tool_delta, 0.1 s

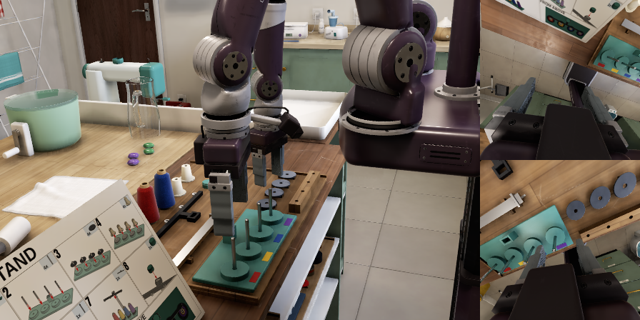R 47 518 1168, 0 100 1, 60 -1 80, 62. L -29 367 706, 0 100 1, 19 -1 98, 94. Base. Camera 650, -2 38 93, 100 4 0

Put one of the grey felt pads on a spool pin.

R507509507500500518500 L500500500 B500500500
